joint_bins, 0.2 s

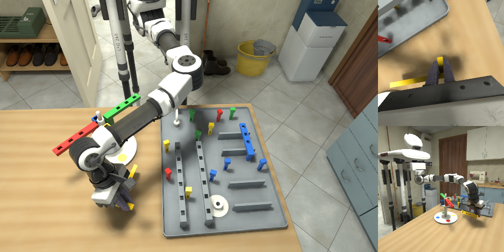R joints -24 93 96 77 105 91 55, 874 -82 55, 19 28 -94, 94 -32 10, 13. Torso joints 661. Base. Camera 1158 36 761, -62 11 -78, 10 99 5

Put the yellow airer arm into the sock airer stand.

119 125 119 135 124 121 135 0 126 128 128 128
